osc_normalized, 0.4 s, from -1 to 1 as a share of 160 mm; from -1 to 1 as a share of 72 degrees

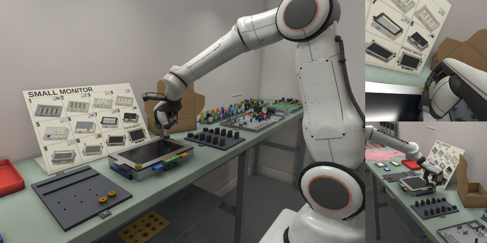R 681 -53 41, 5 -2 -100, 90 -44 5, 4, tips 24 49 154, 26 83 156, 9 64 89, -15 61 80, -31 59 72. Base. Camera 11 531 339, 66 -71 -25, -73 -68 -2

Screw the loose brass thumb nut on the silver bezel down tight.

[-0.011, 0.003, 0.001, 0.004, -0.004, -0.441, 1.00, 0.000, 0.000, 0.000, 0.000, 0.000, 0.000, 0.000, 0.000, 0.000, 0.000, 0.000, 0.000, 0.000, 0.000, 0.000, 0.000, 0.000, 0.000]
